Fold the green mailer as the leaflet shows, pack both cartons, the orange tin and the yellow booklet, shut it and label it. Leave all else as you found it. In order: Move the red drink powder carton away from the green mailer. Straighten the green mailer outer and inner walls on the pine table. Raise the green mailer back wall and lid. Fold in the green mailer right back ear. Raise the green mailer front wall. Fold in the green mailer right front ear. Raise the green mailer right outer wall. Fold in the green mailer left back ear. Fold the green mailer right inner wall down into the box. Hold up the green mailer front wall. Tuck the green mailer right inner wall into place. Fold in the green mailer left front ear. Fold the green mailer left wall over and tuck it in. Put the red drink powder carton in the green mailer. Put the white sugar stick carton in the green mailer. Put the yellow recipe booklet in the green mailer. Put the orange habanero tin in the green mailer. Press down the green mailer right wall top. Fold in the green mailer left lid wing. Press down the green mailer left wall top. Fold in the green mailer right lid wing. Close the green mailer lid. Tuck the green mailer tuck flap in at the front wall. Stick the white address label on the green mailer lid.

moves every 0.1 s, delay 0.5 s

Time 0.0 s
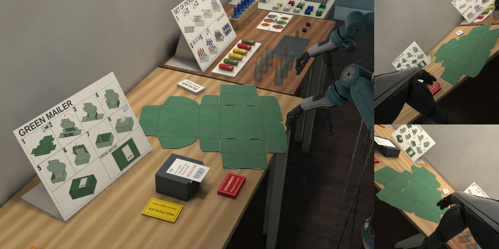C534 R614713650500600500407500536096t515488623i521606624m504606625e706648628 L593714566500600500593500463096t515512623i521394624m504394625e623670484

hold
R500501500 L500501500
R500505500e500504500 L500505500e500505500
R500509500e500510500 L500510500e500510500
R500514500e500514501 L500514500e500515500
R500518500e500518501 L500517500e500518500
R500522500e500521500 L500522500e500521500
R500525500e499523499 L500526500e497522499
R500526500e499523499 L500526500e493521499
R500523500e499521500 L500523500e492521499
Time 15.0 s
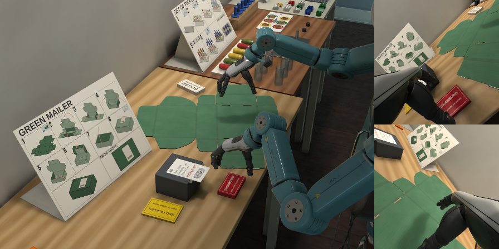C534 R547734654509600499401509506096t515488623i521606624m504606625e635701646 L537745559500600500591500458091t515506624i521400625m504400625e573719480

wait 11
L500513500t500495500i500506500m500505500
L500526500
L500529500t500496500i500505500m500505500e507504494
L500524500t500496500i500505500m500505500e505503496
L500521500t500496500i500506500m500505500e505504497
L500518500t500496500i500506500m500505500e505504498
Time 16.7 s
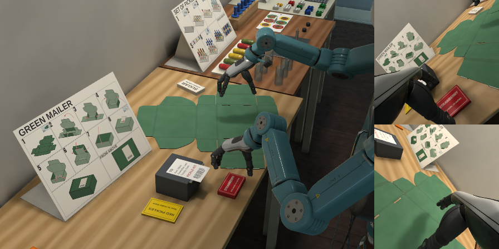C534 R547734654509600499401509506096t515488623i521606624m504606625e636702646 L537746559500600500591500458090t515505624i521401625m504400625e573719480

L500511500t500496500i500506500m500505500e503502499
Lt500496500i500506500m500505500
Lt500496500i500505500m500505500
L500500499500499500500t500496500i500505500m500505500
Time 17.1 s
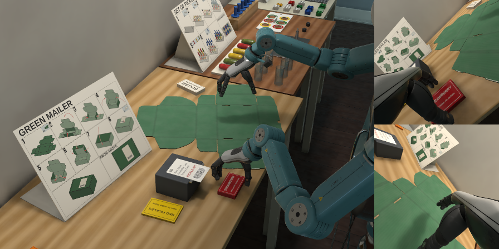C534 R547734654509600499401509506096t515488623i521606624m504606625e636701646 L537757559500600500591500458076t516499625i521409625m504407625e576720479

Lt500496500i500505500m500505500
L500500500t500496500i500505500m500505500
Lt499500500i501500500m500505500
Li500499500m500505500
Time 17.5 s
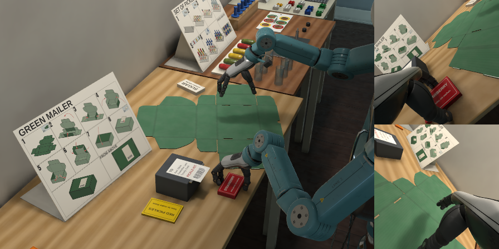C534 R547734654509600499401509506096t515488623i521606624m504606625e636701646 L537761559500600500591500458065t516494625i521417625m504413625e577721478

Lt500501500m500505500
Lt500496500i500503500m500501500
Lt501488499i500507499m500502499
Lt501480498i500511499m500504499
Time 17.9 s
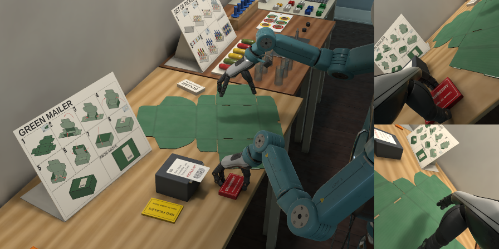C534 R547734654509600499401509506096t515488623i521606624m504606625e636701646 L537761559500600500591500459057t515491625i521421625m504419625e577722478

Lt501480498i499511499m500505499
Lt501480498i499513498m500508499
Li499514498
Li500514498
hold
L499495496
L497488490
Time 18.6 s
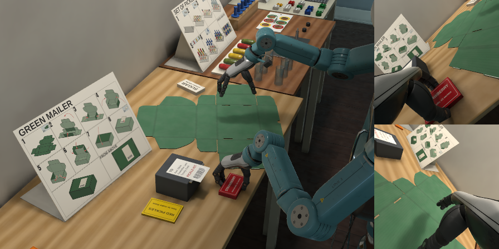C534 R547734654509600499401509506096t515488623i521606624m504606625e636701646 L537761559500600500591500459053t515489624i521422625m504421625e577722478

L494487481500501500500
L492493472
L492500471
L493504476
L495507485500501500500
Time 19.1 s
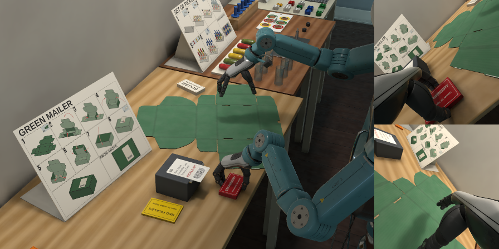C534 R547734654509600499401509506096t515488623i521606624m504606625e636701646 L537760558500600500591500459052t515490624i521423625m504422625e577722478

L498510494
L499508498500500500500
L500504500
hold
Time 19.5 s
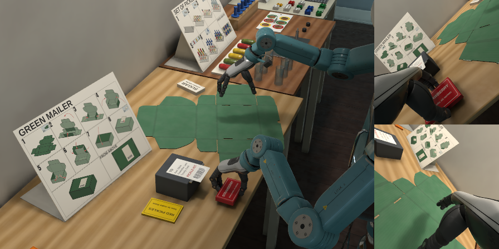C534 R547734654509600499401509506096t515488623i521606624m504606625e636701646 L534757547500600500591500458052t515490624i521423625m504422625e576720468

hold
hold
hold
hold
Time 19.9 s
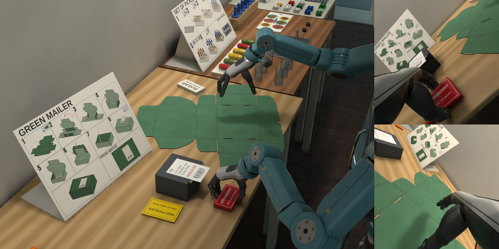C534 R547734654509600499401509506096t515488623i521606624m504606625e636701646 L533761545500600500591500457052t515490624i521423625m504422625e577720465

L500499500t500486499i499509499m500505499
L500497500t500496500i500503500m500502500
L502490499t500501500i500499500m500499500
L504482498500499500500t500501500i500499500m500499500
L508471496500496499500t500501500i500498500m500498500e493494499
L511462495500492498500t500502500i500498500m500497500
L512461494499486497500t500505500i500492500m500492500
L512465494498482495500t500510500i500487500m500488500
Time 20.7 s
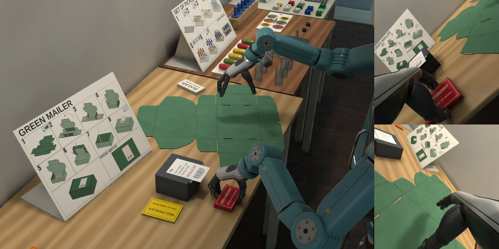C534 R547734654509600499401509506096t515488623i521606624m504606625e636701646 L533760545500600500591500458053t515490625i521422626m504422626e577720465

L511467495498479495500t500513500i500484500m500485500
L509471496499480495500t500515498i500484499m500483499
L505482497499487497500i500488498m500486499
L502494499
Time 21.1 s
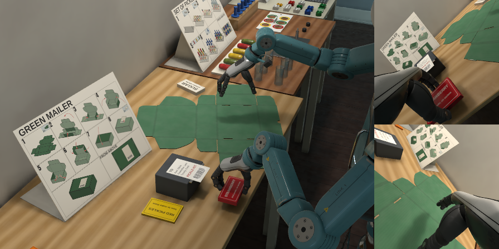C534 R547733654509600499401509506096t515488623i521606624m504606625e636701646 L536749543501600500593499463058t515493625i521420626m504419626e575718464

Li500497499
L500500500
Li500499500
hold
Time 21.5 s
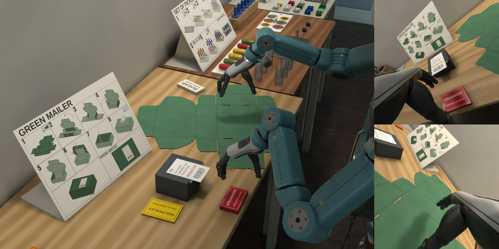C534 R547734654509600499401509506096t515488623i521606624m504606625e636701646 L541735541507600500599493490090t515507624i521401626m504402626e573718474

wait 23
B501498500
B504490501
B508478502
R500501503 B512465503
B516455503
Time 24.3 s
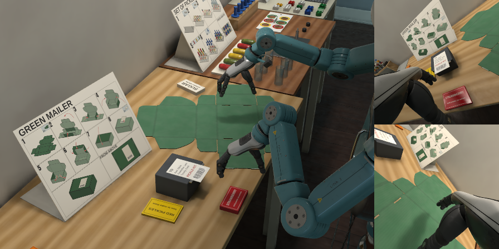C534 R547734654509600499401509506096t515488623i521606624m504606625e636701646 L541733540508600500599492495096t515512623i521394624m504394625e573718476

B519449504
B521446504
B521445504
B519448504
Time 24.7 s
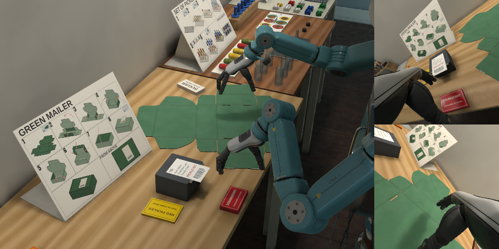C534 R547733660509600500401509505096t515488623i521606624m504606625e635701651 L541733546508600500600492495096t515512623i521394624m504394625e573718481

B516455504
B513464503
B510475502
B505487501
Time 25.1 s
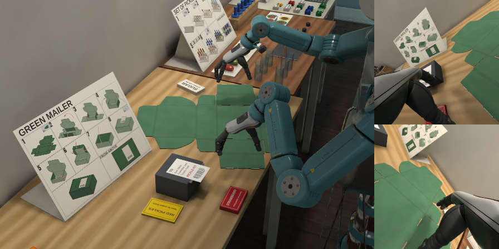C534 R546733684509600499401509504096t515488623i521606624m504606625e634701674 L541733570508600500600492496096t515512623i521394624m504394625e574718503

hold
hold
hold
hold
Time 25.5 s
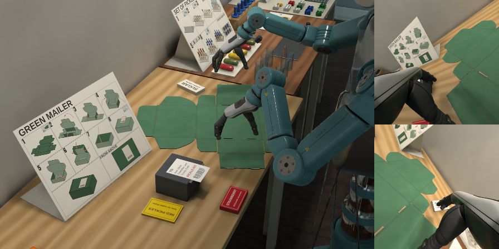C534 R545734704509600499400509503096t515488623i521606624m504606625e633701696 L542733590508600500600492497096t515512623i521394624m504394625e575718524

hold
hold
hold
hold
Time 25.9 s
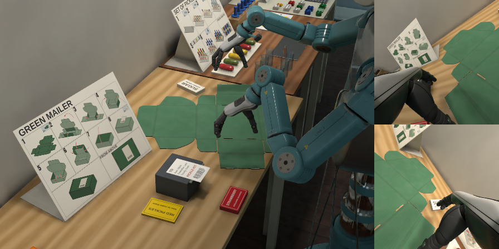C534 R545733705509600499400509503096t515488623i521606624m504606625e633701699 L542733591508600500600492497096t515512623i521394624m504394625e575718528

hold
hold
hold
R499518501 L497518500
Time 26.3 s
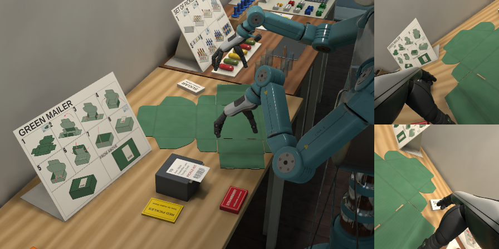C534 R544733705509600499400509503096t515488623i521606624m504606625e633701699 L541733591508600500600492497096t515512623i521394624m504394625e575718528

R497537502 L495537500
R494545504 L493545499
R493540506 L493541500
R496525504 L495526500
R499509501501500501500
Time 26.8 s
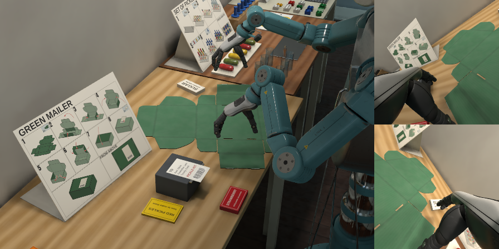C534 R544733705509600499400509503096t515488623i521606624m504606625e633701699 L541733591508600500600492497096t515512623i521394624m504394625e575718528

L500501500
hold
hold
hold
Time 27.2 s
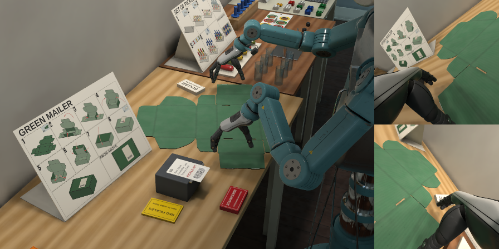C534 R542750707510600499400510503096t515488623i521606624m504606625e632705696 L539750591509600500600491497096t515512623i521394624m504394625e580722524

hold
hold
hold
hold
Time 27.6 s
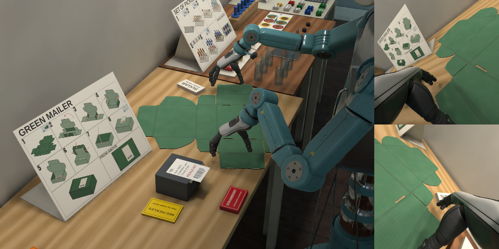C534 R542752707509600500400509503096t515488623i521606624m504606625e632706695 L538752591508600500600492497096t515512623i521394624m504394625e581722523

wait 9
R500511499 L501511500
R501522498 L502522500
R501522498 L502522500
R501515499 L500515500
R500508500 L500507500
L500503500
Lm500500501
hold
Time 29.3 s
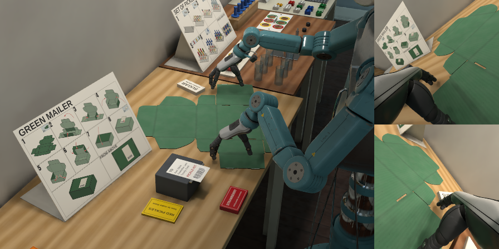C534 R542757707509600500400509503096t515488623i521606624m504606625e632707694 L539757591509600500600491497096t515512623i521394624m504394625e583723523

Rm500501501
hold
Lm501499500
R503503498 L501503500
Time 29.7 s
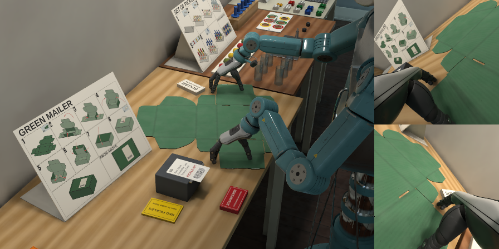C534 R542760707508600500400508503096t515488623i521606624m504606625e632708693 L539760591508600500600492497096t515512623i521394624m504394625e584724522

R508502494m501501500 L504502500e498499498
R515502490500501498500 L507502500m501499501
R523502488500504498500 L508501499
R530502487499506499500 L508501497500502498500
R533502486499507499500m500497501 L507501493500505498500m500505501
R535502484499507499500 L506501489500507499500
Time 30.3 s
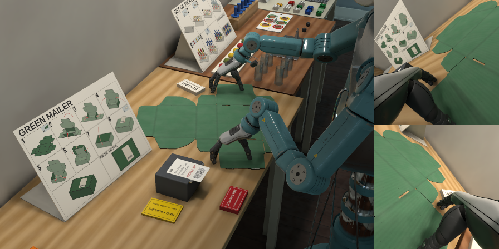C534 R543760706507600500400507503096t515488623i521606624m503607625e633709693 L539760591507600500600493497096t515512623i521394624m504394625e584724522

R537502481500508498500 L505502486500508499500m500505501
R538502480500509498500m500496501 L505502486500508499500m499505501
R538502479499509498500 L505502486499508499500
R538502478499508498500 L504502485499509499500
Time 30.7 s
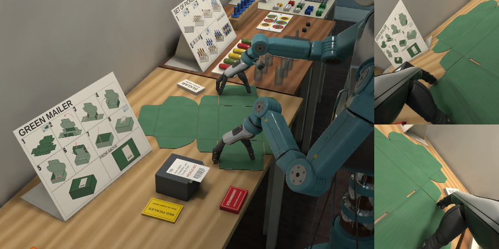C534 R551760702507600500401507508096t515488623i521606624m505609625e643712694 L541760591507600500600493497096t515512623i521394624m505390625e584724521

R537502476499508498500m500496500 L503502485500509498500
R535502476500508498500 L503502484500508498500
R532503477500508498500m500495501 L504502484499508499500
R528503478499507498500 L503502485499508499500
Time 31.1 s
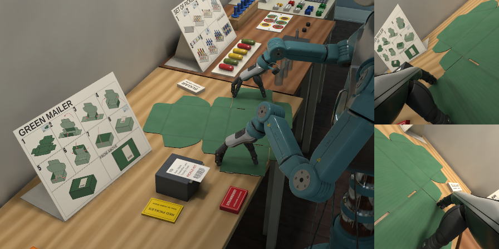C534 R566760694507600499402507520096t515487623i521606624m504608625e658716695 L543760586507600499599493485096t515512623i521394624m505392625e585723513

R525502480499506498500 L502502485500508498500m499503500
R521503483499505498500m501496501 L502501485500507498500
R517503486499505498500 L502501486499506499500
R509494491497503498500 L501494492499507499500
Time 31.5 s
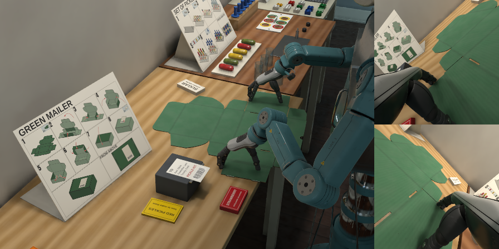C534 R580760685507600498405507531096t515487623i521606624m504607625e672718692 L544760580507600498596493473096t515512623i521394624m505394625e586720504

R496476499494502498500 L500479502500508500500
R482466504491502499500m500499500 L501472512501511501500m500499500
R473472503486502499500m500503500 L505483516501515501500m500498500
R469482501482502499500 L508496518502518501500m500498500
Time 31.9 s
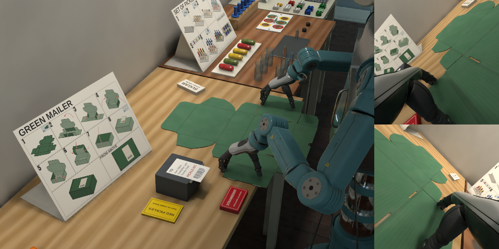C534 R590760676506600497408507540096t515487623i521606624m504606625e680719688 L545760574507600497592492462096t515512623i521394624m504395625e586716496

R468486501481502499500 L509500519502519501500
R468487501481502500500 L509501520502519501500m500499500
R467487501481502500500 L508501521502519501500
R467487501481503500500 L507501521502519502500
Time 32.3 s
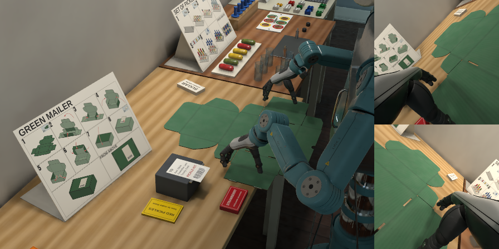C534 R589752675507599490410511543096t515487623i521606624m505603626e676719689 L546753574506600496587493451096t515512623i521394624m504396625e584712493

R468488501481503500500 L506501521503519502500
R468489501481503500500 L506502521503519501500e489496509
R468489501481503501500 L506501522502519501500
R474491501485502501500 L505500519502515501500
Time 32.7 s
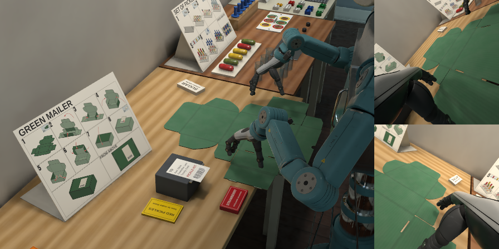C534 R576745674508593463412524540096t515488623i521606624m504606626e662720689 L549752582503600497570496429096t515512623i521394624m504394625e581711495

R486495501493501500500 L503500510501508501500
hold
hold
R501501500
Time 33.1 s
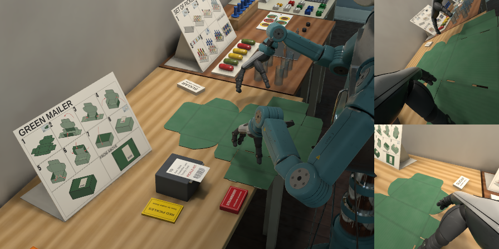C534 R562739674507578438413535535096t515488623i521606624m504606626e648719688 L552753591500600500547500412096t515512623i521394624m504394625e577711499

hold
hold
R500501501
hold
